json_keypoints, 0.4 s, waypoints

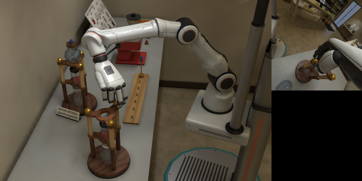R 450 427 326, 0 1 -100, -84 54 0, 23, tips 22 44 177, 33 89 178, 9 87 178, -14 57 94, -30 56 85. Base. Camera -103 1466 1244, 32 -74 -59, -92 -40 -1
{"arm": {"points": [450.0, 426.4, 445.9, 468.3, 415.3, 325.9, 432.0, 438.9, 326.0], "thumb": [21.5, 43.6, 176.5], "index": [33.5, 88.9, 177.9], "middle": [8.7, 87.4, 178.0], "ring": [-14.0, 57.0, 93.6], "little": [-30.5, 55.6, 84.7]}, "base": [0.0, 0.0, 0.000]}

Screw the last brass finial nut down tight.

{"arm": {"points": [449.9, 426.4, 446.0, 460.5, 420.3, 325.9, 439.6, 433.9, 326.0], "thumb": [22.5, 56.6, 173.0], "index": [32.7, 80.9, 176.3], "middle": [8.8, 79.3, 175.3], "ring": [-14.0, 57.0, 91.6], "little": [-29.5, 55.6, 82.7]}, "base": [0.0, 0.1, 0.000]}
